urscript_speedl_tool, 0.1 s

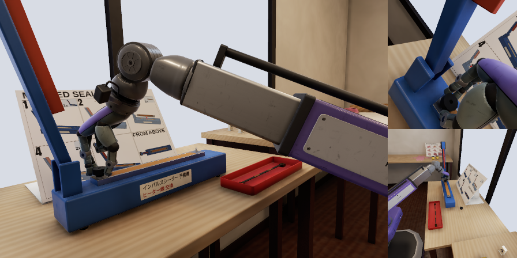R -196 140 486, 2 100 1, -91 1 41, 25, tips 15 27 121, 24 66 123, 7 68 122, -8 31 74, -17 31 65. Base. Camera 236, 0 13 99, 100 4 0

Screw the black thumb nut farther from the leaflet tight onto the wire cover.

speedl(in_tool([-0.001, -0.005, 0.003, -0.02, 0.03, -1.76]), a=5)
rq_move(235)
set_thumb([-0.001, 0.015, -0.001])
set_index([0.000, 0.000, 0.000])
set_middle([0.000, -0.014, 0.000])
set_ring([0.000, 0.000, 0.000])
set_little([0.000, 0.000, 0.000])
set_base([0.000, 0.000, 0.00])
